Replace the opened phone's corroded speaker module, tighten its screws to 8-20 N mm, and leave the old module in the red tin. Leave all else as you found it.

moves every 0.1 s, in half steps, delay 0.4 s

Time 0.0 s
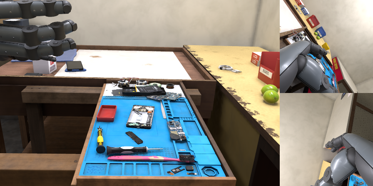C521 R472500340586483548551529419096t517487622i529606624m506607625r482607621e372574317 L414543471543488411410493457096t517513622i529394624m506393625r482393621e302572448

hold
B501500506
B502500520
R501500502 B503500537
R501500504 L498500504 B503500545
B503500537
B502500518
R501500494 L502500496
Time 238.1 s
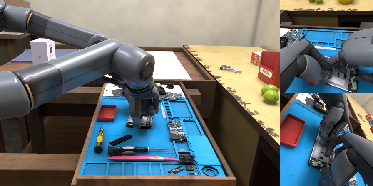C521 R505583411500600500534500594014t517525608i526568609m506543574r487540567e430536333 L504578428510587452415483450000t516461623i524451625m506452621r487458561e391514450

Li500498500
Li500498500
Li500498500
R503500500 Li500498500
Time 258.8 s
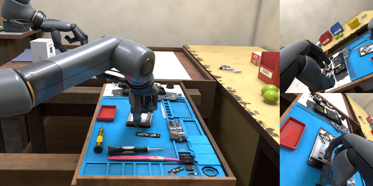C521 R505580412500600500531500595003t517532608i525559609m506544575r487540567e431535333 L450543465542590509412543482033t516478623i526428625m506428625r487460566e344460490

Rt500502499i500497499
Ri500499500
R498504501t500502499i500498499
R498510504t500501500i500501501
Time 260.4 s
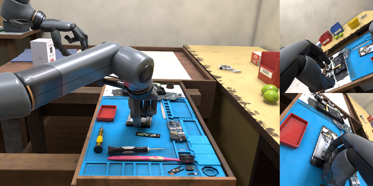C521 R505584413500600501531499595000t517537607i525555609m506544575r487540567e430537334 L450543465542590509412543482033t516478623i526428625m506428625r487460566e344460490

R500512500
R500514500
R500516500t500499502
R500518500i500500501
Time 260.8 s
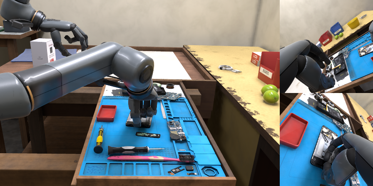C521 R505584413500600501531499595000t517537607i525556608m506544575r487540567e430537334 L450543465542590509412543482033t516478623i526428625m506428625r487460566e344460490

R499520498t500500501i500499500
Rt501503499i500497498m500500498r500500498
Rt501505498i500495497m500500497r500500497
R500518500
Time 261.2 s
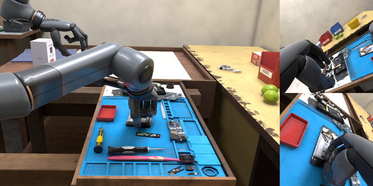C521 R505584413500600501531499595000t517537607i525556608m506544575r487540567e430537334 L450542464542590509412543482033t516478623i526428625m506428625r487460566e344460490

Rm500500497r500500497
Rm500500497r500500497
Ri500498500m500500497
Rm500500497r500500497
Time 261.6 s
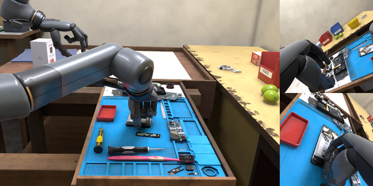C521 R505585413500600501531499595000t518540605i525553606m506544572r487540564e430537334 L450543464542590509412543482033t516478623i526428625m506428625r487460566e344460490

R500518500
R500522500t500501501m500500497r500501497
R500526500i500499501m500500497
R500530500i500500501m500500497r500501498
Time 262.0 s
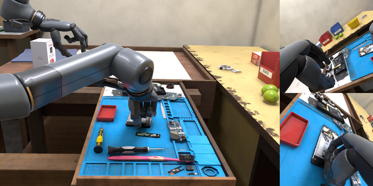C521 R505585413500600501531499595000t518540605i524552606m506544568r487540560e430537334 L450542465542590509412543482033t516478623i526428625m506428625r487460566e344460490

Rm500501498r500501499
Rr500501499
hold
Rt500502501i500499501r500501499
Rm500500499
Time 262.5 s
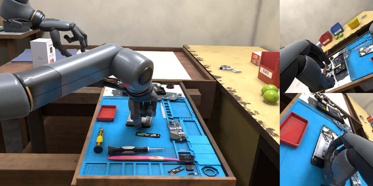C521 R505585413501600501531499595000t518540604i524552606m506544564r487542557e430537334 L450542464543590509412543482033t516478623i526428625m506428625r487460566e344460490

hold
R500528497i500499500
R500518497
R499506498e502496493
R499496498 Le497506505
R500486500
R500476497i500499500 L500500500
R499472498t500497502i500503502m500499508r500498508
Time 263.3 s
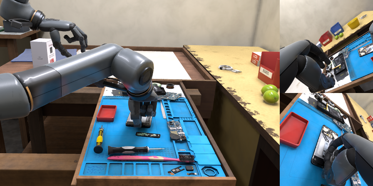C521 R505585413500600501531499595000t518540604i524552606m506545563r486543556e430536334 L450542465542590509412543482033t516478623i526428625m506428625r487460566e344460490

R500484497
Rt500497502i500503502m500500507
Rm500500506r500499505
hold
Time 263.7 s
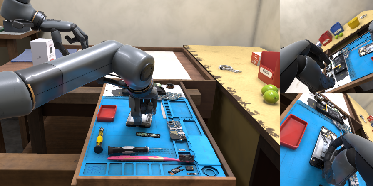C521 R505581413500600500531500595000t517540606i524552607m506545563r486543556e431535332 L450543465542590509412543482033t516478623i526428625m506428625r487460566e343461490

R498496501m500500503
R497480500500502500500
R494466499499510498500t500498500i500502500
R479472496497534500500
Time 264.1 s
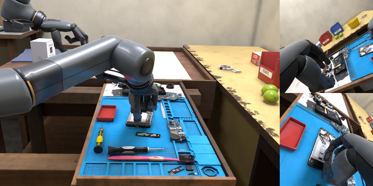C521 R505580412500600500531500595000t517537608i525556609m506544573r487540566e431535332 L451543465542590509412543482033t516478623i526428625m506428625r487460566e343461490

R461486495498558501500t500497500i500502500
R451496493501570502500i500502500
R449502494503574500500t500498500i500502500
R451508493502576499500t500498500i500502500 L498500501
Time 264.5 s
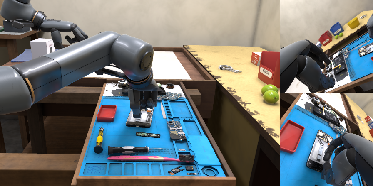C521 R504575412501600500537500593000t517536608i525557609m506544575r487540567e431536329 L451543465542590509412543482033t516478623i526428625m506428625r487460566e343461490

R452510494500576500500t500498500i500502500
R452512494501574502500t500498500i500502500
R451516493498574501500t500498500i500502500
R454518493498574501500
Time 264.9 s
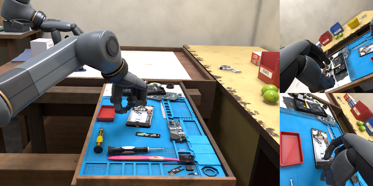C521 R494574411500600500578500562001t517534608i525559609m506544575r487540567e424545322 L451543464542590509412543482033t516478623i526428625m506428625r487460566e343461490

R458516495498566501500
R472510497498540501500
R489504499498514501500
R500504500
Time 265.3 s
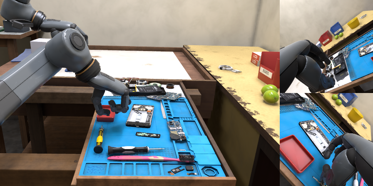C521 R483577409500600500599500512004t517532608i525561609m506544575r487540567e419553329 L450543465542590509412543482033t516478623i526428625m506428625r487460566e343461490

hold
hold
R498512501
R498522501e499500496
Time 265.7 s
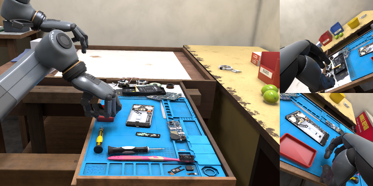C521 R479578409500600500599500487005t517531608i525562609m506544575r487540567e417555332 L450543465542590509412543482033t516478623i526428625m506428625r487460566e343461490

R501526502
R501520502
R498518501
R500516500
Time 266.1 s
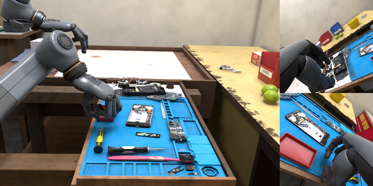C521 R479580409500600500599500487005t517531608i525562609m506544575r487540567e417555332 L450543465542590509412543482033t516478623i526428625m506428625r487460566e343461490

hold
hold
hold
R496500498
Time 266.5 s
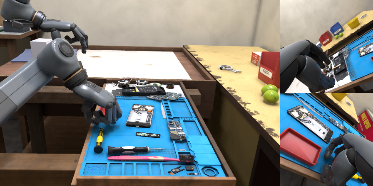C521 R479585409500600500599500487005t517531608i525562609m506544575r487540567e416556332 L450543465542590509412543482033t516478623i526428625m506428625r487460566e343461490

R493498498t500503500i500497500
Rt500505500i499495500
Rt500505500
Ri499495500
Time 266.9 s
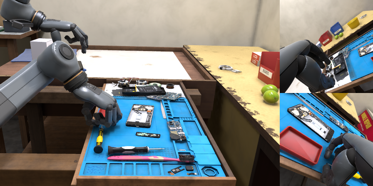C521 R479585409500600500599500487005t517531607i525562609m506544575r487540567e416556332 L450543465542590509412543482033t516478623i526428625m506428625r487460566e343461490

Rt500503500i499495500
Ri500495500
Rt500503500i500495500
Rt500504500
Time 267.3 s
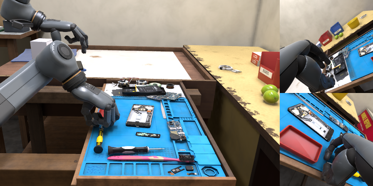C521 R478585409500600500599500487000t517536607i525557609m506544575r487540567e416556331 L450543465542590509412543482033t516478623i526428625m506428625r487460566e343461490

Rt500504500
Rt500501499i500498499r500500499
Rt501501499i500497498m500500497r500500498
Rr500500497
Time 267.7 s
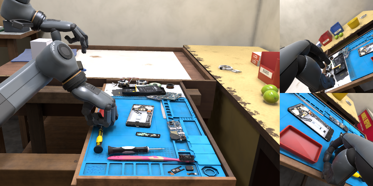C521 R478585409500600500599500487000t517539608i524551609m506544575r487540567e416556331 L450543465542590509412543482033t516478623i526428625m506428625r487460566e343461490

Rm500500497r500500497
Rt500502499m500500497r500500497
Rr500501498
Rm500500498r500501498
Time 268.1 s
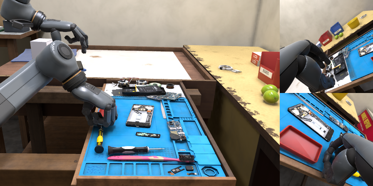C521 R478585409500600500599500487000t517540608i524550609m506544573r487540565e416556331 L450543465542590509412543482033t516478623i526428625m506428625r487460566e343461490

R500500503
R499498506
R499498508
R499494506
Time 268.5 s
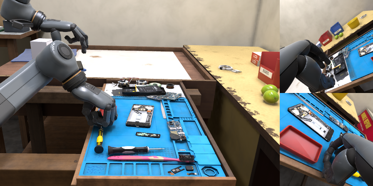C521 R478585409500600500599500487000t517541607i524549608m506544570r487541562e416556331 L450543465542590509412543482033t516478623i526428625m506428625r487460566e343461490

R500488503t501502499i500499499
R500484500i500498499
R499480498t502503499m500500499r500500499
R500484497m500500498
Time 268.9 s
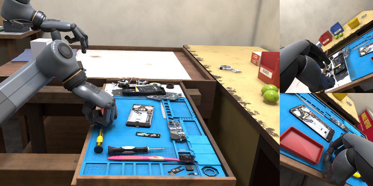C521 R478585410500600500599500487000t516540607i524549609m506544569r487541561e416556333 L450543465542590509412543482033t516478623i526428625m506428625r487460566e343461490

Rt501502499i500498499m500500499
hold
Ri500499499
Rt501501499
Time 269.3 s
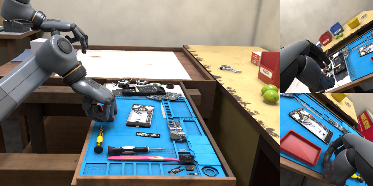C521 R478581410500600500599500487000t516540607i524550609m506544568r487541561e417555333 L450543465542590509412543482033t516478623i526428625m506428625r487460566e343461490

Rt501500499i500501499m500500501r500500501
Rt501496500i501506500m500500504r500500503
Rt501491501i501511501m500500506r500499505
Rt500491501i501511501m500500506r500499505
Rt500494500
hold
Ri500500499
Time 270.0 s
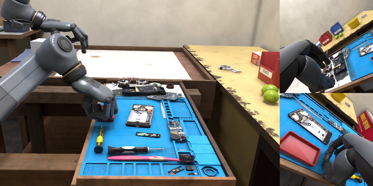C521 R478581410500600500599500487000t517538607i525553608m506544570r487541562e417555333 L450543465542590509412543482033t516478623i526428625m506428625r487460566e343461490

Ri500499500
R499504498
R501510494
R501514494
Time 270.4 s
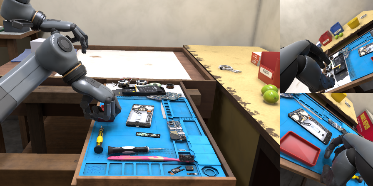C521 R478581410500600500599500487006t517530607i525562609m506544575r487540566e417555333 L450543465542590509412543482033t516478623i526428625m506428625r487460566e343461490

R500514497
R499512498
R500510500
R500506500
hold
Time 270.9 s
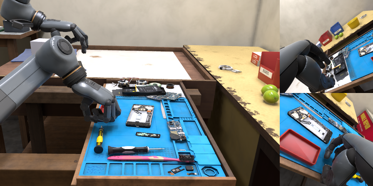C521 R478583409500600500599500487006t517530607i525561609m506544575r487540566e416556332 L450543465542590509412543482033t516478623i526428625m506428625r487460566e343461490

hold
hold
R502500496
R504500492
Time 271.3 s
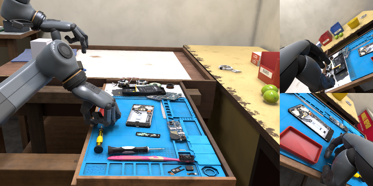C521 R478585409500600500599500487006t517530607i525561609m506544575r487540566e416556332 L450543465542590509412543482033t516478623i526428625m506428625r487460566e343461490

hold
hold
R500500500
hold
hold
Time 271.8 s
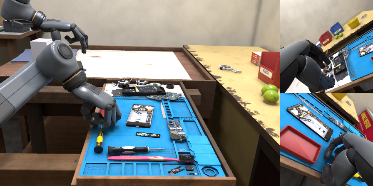C521 R479585408500600500599500487006t517530607i525561609m506544575r487540566e416556331 L450543465542590509412543482033t516478623i526428625m506428625r487460566e343461490

Rt500505501i499495500
hold
Rt500504500i499495499
Rt500503500i499494500
Rt500503500
Rt500503500i499495500
Rt501504500
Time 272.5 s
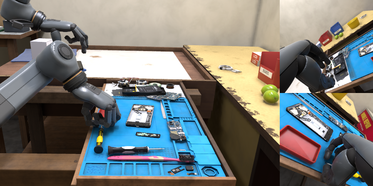C521 R479585408500600500599500487000t517534608i525557609m506544575r487540566e416556331 L450543465542590509412543482033t516478623i526428625m506428625r487460566e343461490

Rt501505500
Rt500502500
Rt500501498i500497498m500500499r500500499
Rt501502498i500495497m500500497r500500497
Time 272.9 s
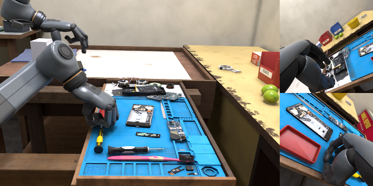C521 R479585408500600500599500487000t517537608i524551609m506544575r487540566e416556331 L450543465542590509412543482033t516478623i526428625m506428625r487460566e343461490

Rt501501498i500497498
Ri500498499m500500497r500500497
Rt500502499m500500497r500500497
Rm500500497r500501498
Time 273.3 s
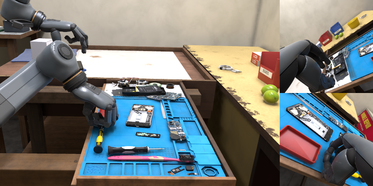C521 R479585408500600500599500487000t517540608i524550608m506544575r487540566e416556331 L450543465542590509412543482033t516478623i526428625m506428625r487460566e343461490

hold
hold
R501500502m500500499
R501500504
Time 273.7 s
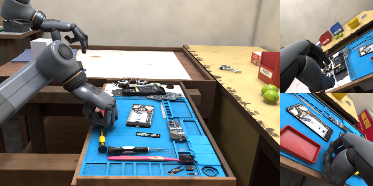C521 R479585408500600500599500487000t517539607i524549608m506544571r487540562e416556331 L450543465542590509412543482033t516478623i526428625m506428625r487460566e343461490

R498498507
R499498508
R499494508
R499488506
